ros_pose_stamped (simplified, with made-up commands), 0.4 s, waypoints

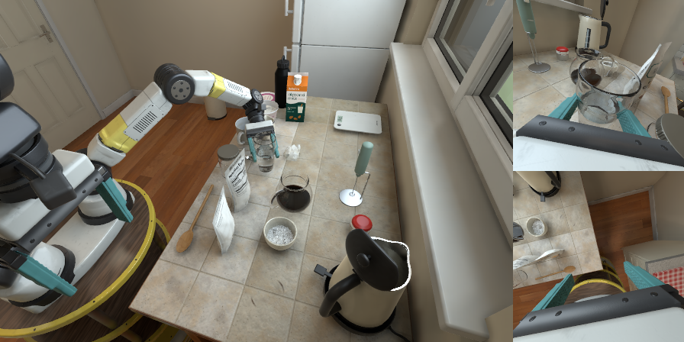R 498 -124 403, 0 0 -100, 0 -100 0, 110. L 584 476 95, 44 -77 -45, -87 -50 0, 79. Camera 798 -225 733, -25 67 -70, 95 30 -5
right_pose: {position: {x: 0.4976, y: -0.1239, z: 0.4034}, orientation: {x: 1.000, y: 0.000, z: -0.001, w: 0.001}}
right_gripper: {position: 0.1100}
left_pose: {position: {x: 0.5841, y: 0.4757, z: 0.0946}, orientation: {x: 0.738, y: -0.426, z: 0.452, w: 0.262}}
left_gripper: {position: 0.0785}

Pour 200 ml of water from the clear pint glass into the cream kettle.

right_pose: {position: {x: 0.4976, y: -0.1240, z: 0.4034}, orientation: {x: 1.000, y: 0.000, z: -0.001, w: 0.000}}
left_pose: {position: {x: 0.6245, y: 0.4570, z: 0.1736}, orientation: {x: 0.749, y: -0.406, z: 0.463, w: 0.247}}
left_gripper: {position: 0.0547}
